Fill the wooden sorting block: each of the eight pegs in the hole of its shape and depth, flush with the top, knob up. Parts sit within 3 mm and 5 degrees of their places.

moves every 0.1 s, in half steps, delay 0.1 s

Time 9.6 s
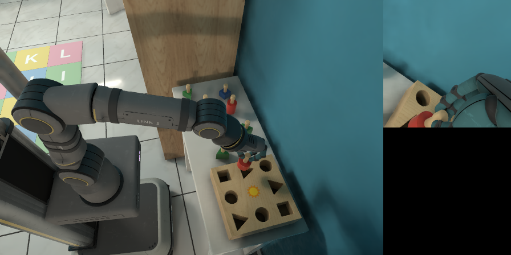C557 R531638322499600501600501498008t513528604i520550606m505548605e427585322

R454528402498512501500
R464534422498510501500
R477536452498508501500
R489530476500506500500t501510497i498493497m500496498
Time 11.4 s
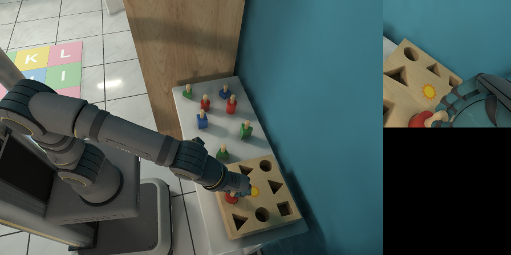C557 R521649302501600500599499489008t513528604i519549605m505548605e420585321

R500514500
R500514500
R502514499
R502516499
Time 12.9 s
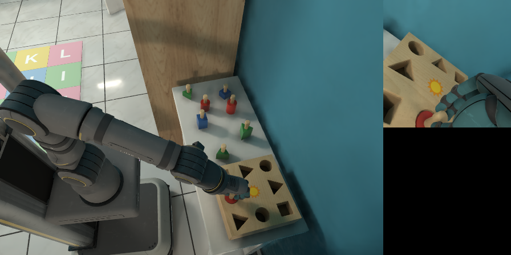C557 R521654302501600500599499489012t513526604i520551605m505550605e422585321

R497464542500512500500t500492500i500508500m500510500
R495466579500516500500i501509500m500510500
R493478610500518500500
R494490628500520500500t500497500
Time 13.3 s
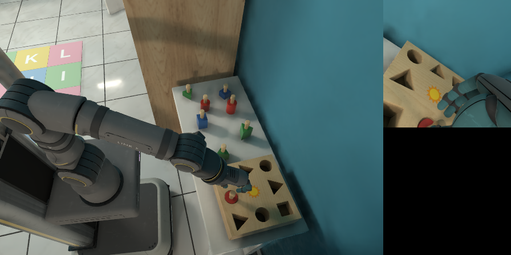C557 R521649308501600500599499484025t512520604i519558605m505558605e419585322

R493504633500522500500
R493512630500522500500i500501500
R494522615501522502500
R497528592501520502500
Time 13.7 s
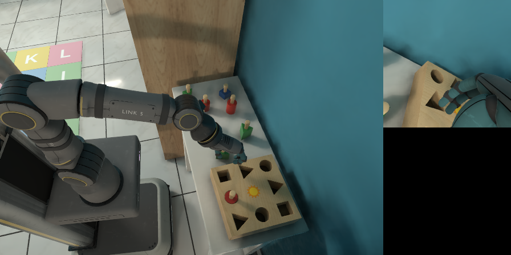C557 R519648329501600499596499473031t512518604i520561605m505561605e417585325

R497530560501518502500
R498528534502512499500
R499518516502508499500
hold
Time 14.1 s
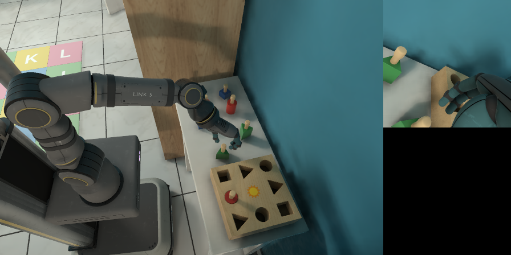C557 R518653341500600499593500463032t512517604i520562605m505561605e421585325

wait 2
R500500497
hold
R500510497t500505500i500494500m500494500
R500528497t500511500i500489500m500489500
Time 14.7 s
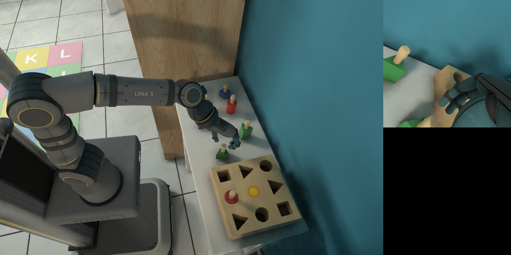C557 R518654342500600500592500462032t512517604i520562605m505561605e421585326

R500538497t500512500i500488500m500488500
R502534499t500502500i500499500m500499500
R502522499t501506499i499497499m500497499
Rt501500500
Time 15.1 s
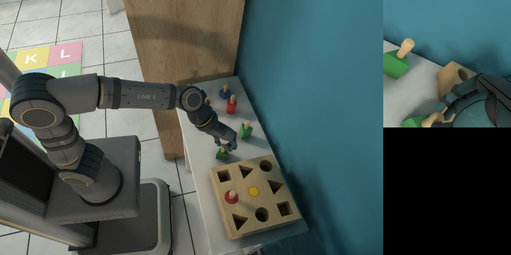C557 R518658341500600500592500462012t512527604i520551606m505551605e423585325

Rt501505499i500495499m500495499
Rt501509497i500494498m500495498
Rt501512496i499494498m500495498
hold
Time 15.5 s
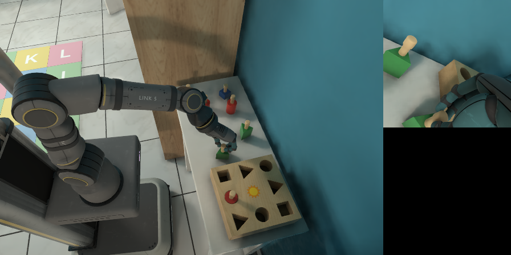C557 R518660341500600500592500462010t513528604i520550605m505549605e423585325

Ri499495499
hold
hold
R500486497500496503500
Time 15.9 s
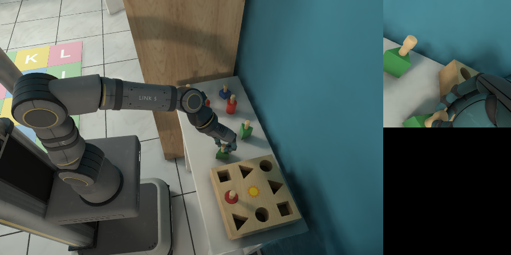C557 R518660341500600500592500462009t513529604i520550605m505549605e423585325

R502468496500490503500
R502436486500480500500
R504410472500470500500
R506400448500464500500
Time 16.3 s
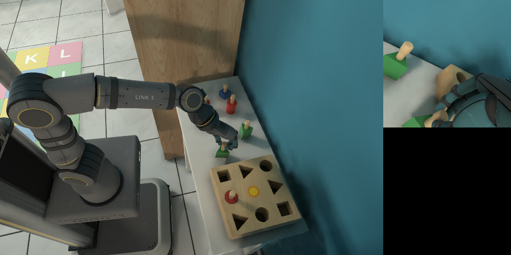C557 R518654340499600500595500468008t513529604i520550605m505549605e421585325

R511402424500462500500
R513416400500462500500
R514430386500460500500
R514446376500460500500
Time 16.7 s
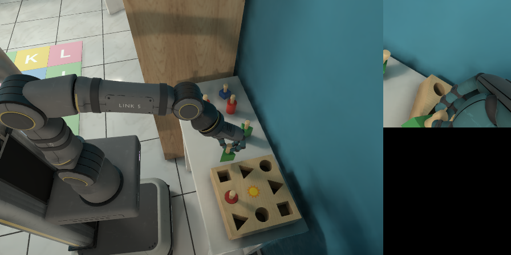C557 R520639328499600500599501488008t513529604i520550605m505549605e416585324

R515458371500460500500
R516470368500460500500
R516482365499460498500
R515502371499460498500
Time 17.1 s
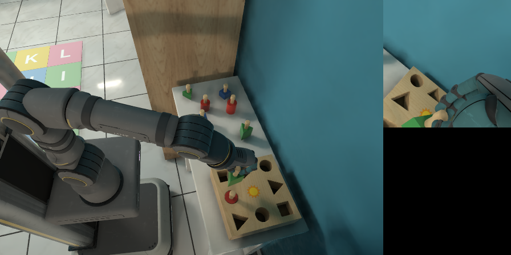C557 R522632308499600500600501510008t513529604i520550605m505549605e420585321

R514524379499460498500
R510546407499460498500
R507560437500462500500
R505556466500468500500
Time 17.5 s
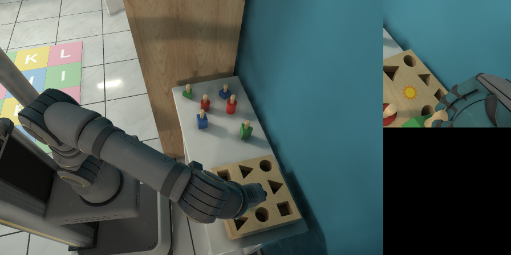C557 R524636289499600500595501532008t513529604i520550605m505549605e431587317

R502542483500478500500
R501524494
R500512500499494498500t500509497i498494498
hold
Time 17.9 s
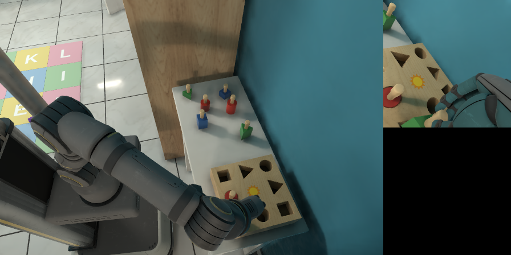C557 R525643286499600500590500543008t513529604i520550605m505549605e437588314

hold
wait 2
R500500500504500499500
R499502498508502494500
R499508498510502493500
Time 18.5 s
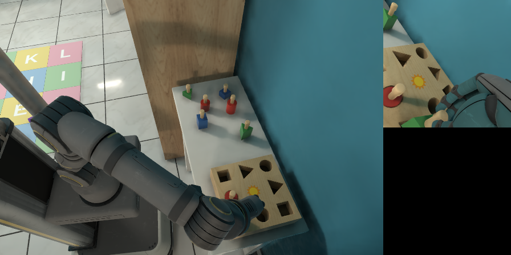C557 R525643287500600500590500544009t513529604i519550605m505549605e437588314

R499510498
R500514500
R500514500
R500514500
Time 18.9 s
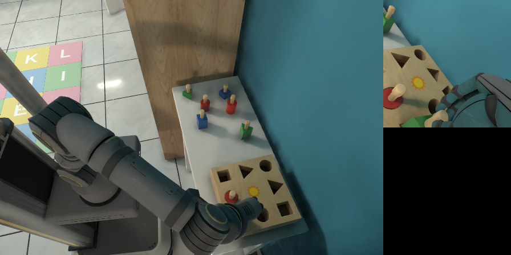C557 R525645287503600504590495543009t513529604i519550605m505549605e436588313

R500514500
R500516500
R502516499
R502516499
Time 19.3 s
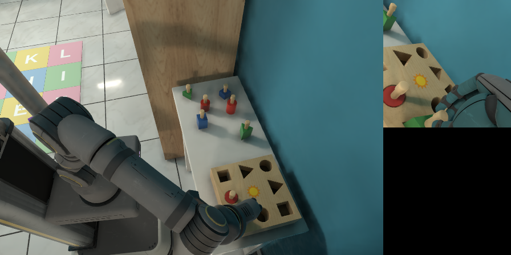C557 R525647287503600504590495543009t513529604i519550605m505549605e437588313

R500514500
R500514500
R500514500
R500514500
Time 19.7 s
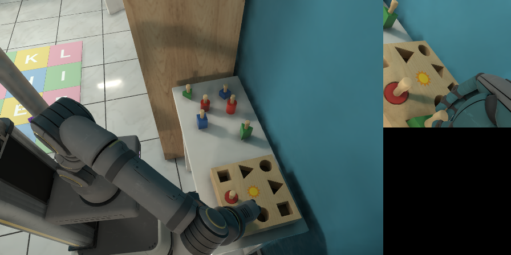C557 R525650287503600504590495543009t513529604i519550605m505549605e437589313

R500514500
R500514500
R502516499
R502516499
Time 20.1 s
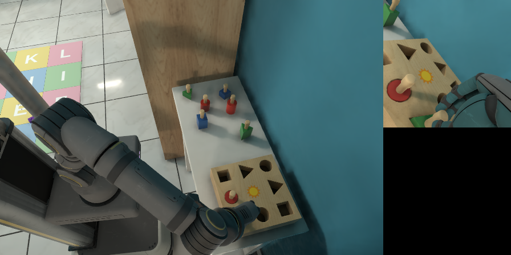C557 R525652287503600504590495543009t513529604i519550605m505549605e438589313

R500512500
hold
R500502500
hold
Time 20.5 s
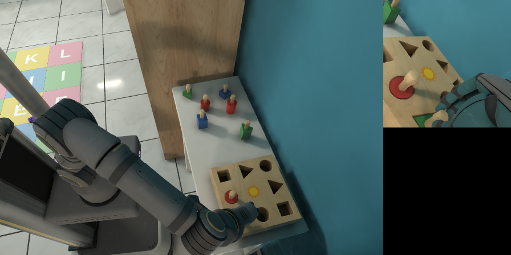C557 R525654287503600504590495543009t513529604i520550605m505549605e438589313

hold
Rt500506498i500496498m500497499
R502498499t500501500i500499500m500499500
R502496499t500499500i500501500m500501500
R500492500t500499500i499502500m500502500
R501478502500502500500t500498500i499502500m500502500
R503462508500504500500t500498500i500503500m500503500
R509452538500508500500t500493500i500507500m500507500
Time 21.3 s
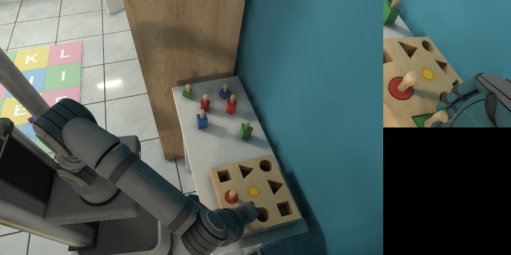C557 R525654287503600504590495543012t512527604i519552605m505551605e438589313

R516452578498512501500t500492500i501509500m500509500
R523462613498514501500t500493500
R526474631498516501500
R528484640500516503500t500498500m500502500
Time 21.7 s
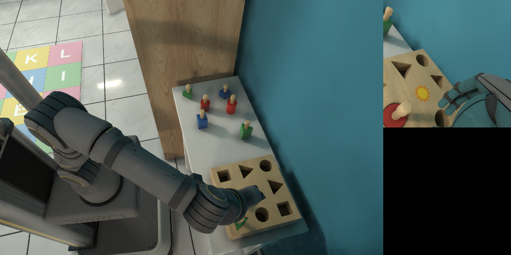C557 R527646296503600503593496537028t512519604i520560605m505560605e433587316

R527490642500516503500
R528494644498516501500
R530498646498516501500
R530500646498516501500
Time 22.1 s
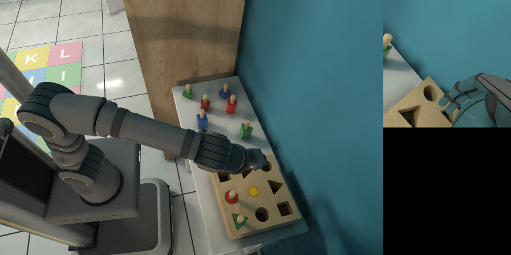C557 R531644319502600502596498529031t512518604i520562605m505561605e430586321

R528502644500516500500
R528504644500516500500
R526510638500516500500
R525522619500516500500
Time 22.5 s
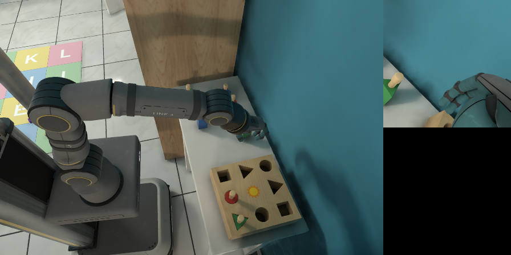C557 R535644339501600501598499521032t512518604i520562605m505561605e433587324

R519532596498516501500
R513536560500514500500
R507534532501510502500
R503522510
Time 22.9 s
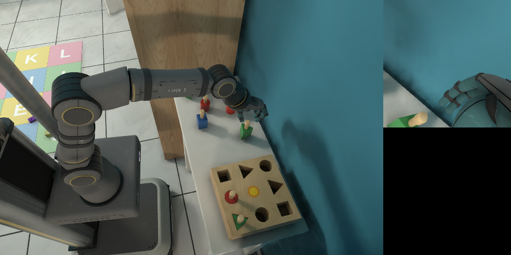C557 R538648360500600500599500512032t512518604i520562605m505562605e439589329

hold
hold
hold
hold
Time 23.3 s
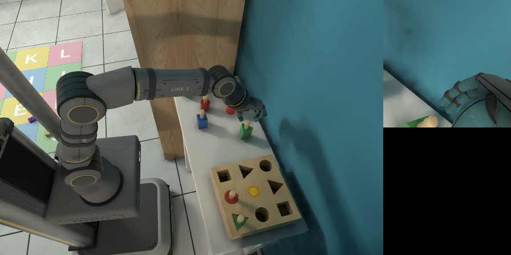C557 R538651361500600501600500510032t512518604i520562605m505562605e440589330

hold
hold
R502498496
hold
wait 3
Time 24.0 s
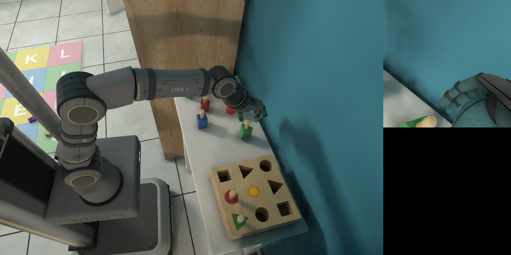C557 R539651361500600501600500510032t512518604i520562605m505562605e440589330

R500518500499500498500t501505500i500494500m500495500
R498534501t501511500i500489500m500489500
R498540501497500500500t500511500i500488500m500489500
R499530498t500501500i500499500m500499500
Rt500505499i499497499m500498499
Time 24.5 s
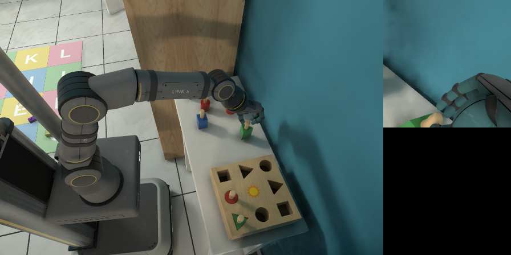C557 R538655361500600500600500510015t513526604i520553606m505553605e440590331

Rt500502500i500497500m500496500
Ri500495500m500496500
Rt500498500i500499500m500499500
Rt501504499i499499499
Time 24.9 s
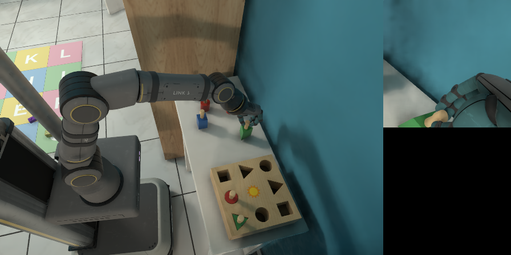C557 R538657361500600499600500510011t513528604i520551606m505551605e441590331

Rt501509497i499497498m500499498
Rt501512496i499495498m500496498
Rt501510497
R502492499i499494498
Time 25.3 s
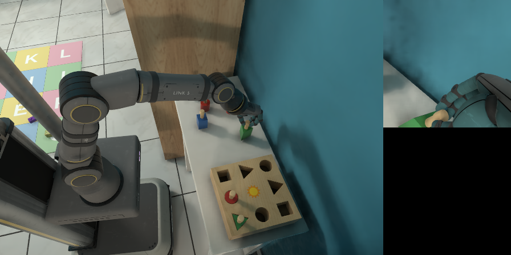C557 R538657361500600499600500510009t513529604i520551605m505550604e441590331

R500478497500498500500t501507498i499495499
R504458485500496500500t501505499i499496499m500497499
R509434463500492500500
R517424437500490500500
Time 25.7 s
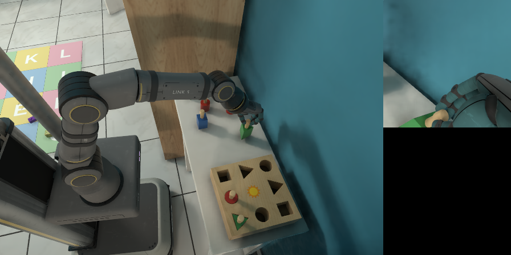C557 R538655360500600499599500510009t513529604i520551605m505550604e440590330

R523426410501488502500m500498499
R528438394501488502500
R531448382501488502500
R532458376500488500500
